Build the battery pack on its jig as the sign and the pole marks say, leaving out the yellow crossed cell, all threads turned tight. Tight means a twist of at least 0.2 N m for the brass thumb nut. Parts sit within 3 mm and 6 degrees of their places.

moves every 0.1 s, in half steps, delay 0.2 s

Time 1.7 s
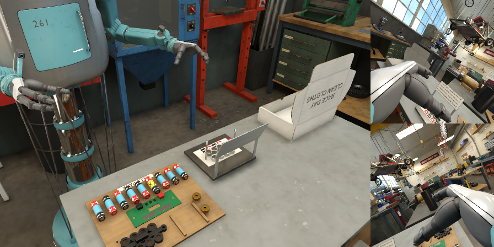C533 R420587411597524503508479403096t515488623i521606624m504606625e307594463 L510600511510526404401508492096t515512623i521394624m504394625e414588582

hold
B501502500
B503509498
B506518496
B509527495
B513535494
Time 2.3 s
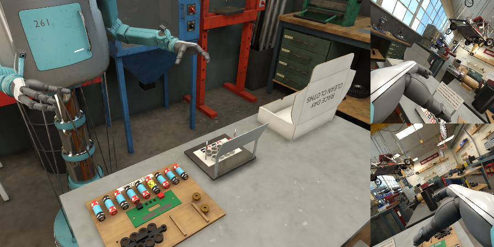C533 R421587412597524503508479402096t515488623i521606624m504606625e308594464 L511599511509526404401508492096t515512623i521394624m504394625e416588582

B515543492
B517549491
B519554490
B521558489
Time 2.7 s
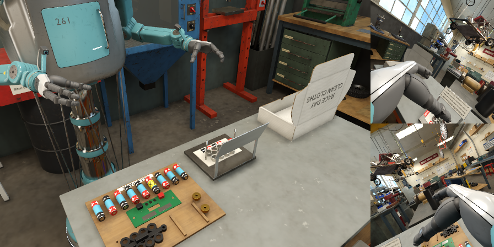C533 R436587419597524501506479402096t515488623i521606624m504606625e321594472 L528600516507526404400508495096t515512623i521394624m504394625e432588589

B522561488
B522562488
B523563488
B522562489
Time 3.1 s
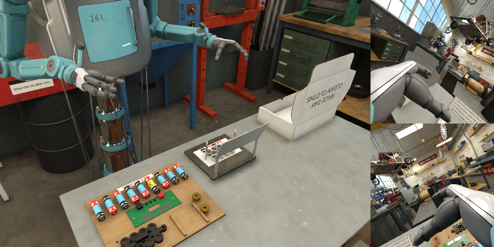C533 R458587429597524497502479402096t515488623i521606624m504606625e345594486 L554600523504526404400508498096t515512623i521394624m504394625e459588598

B521560489
B520557489
B519552490
B517547491
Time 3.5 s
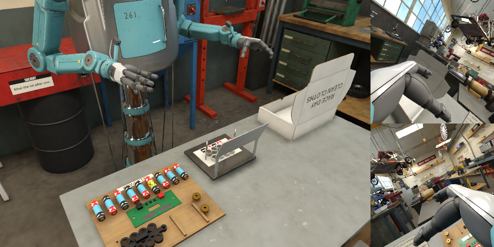C533 R482587439597524494499479402096t515488623i521606624m504606625e371594500 L581600530500526403400508502096t515512623i521394624m504394625e489588608

B515541492
B512533494
B509525496
B505516497
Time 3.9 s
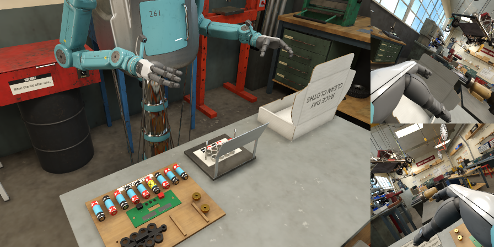C533 R500587445597524491496479402096t515488623i521606624m504606625e392594510 L601600533498526403400508504096t515512623i521394624m504394625e513588615

B502507498
hold
hold
hold
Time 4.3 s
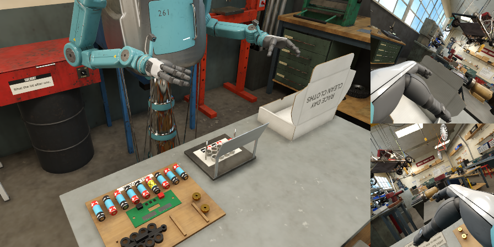C533 R505587447596524490495479402096t515488623i521606624m504606625e399594514 L607600534497526403400508505096t515512623i521394624m504394625e521588617

hold
hold
R500498500 L500498500
Re498512492 Le505506509
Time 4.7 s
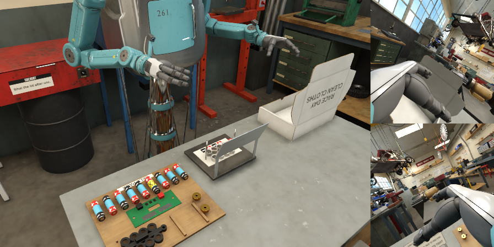C533 R505587447597524490496479402096t515488623i521606624m504606625e399594513 L607600534497526403400508505096t515512623i521394624m504394625e521588617

Re496524487 Le506514515
Re497532482 Le509518516
Re498532484 Le508520514
R500500500e500530485 L500500500e507518511
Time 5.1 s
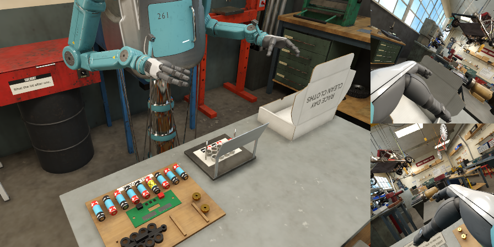C533 R505587447597524490496479402096t515488623i521606624m504606625e399596512 L607600534497526403400508505096t515512623i521394624m504394625e522590618

Re499522488 Le504514507
R500500500
hold
hold
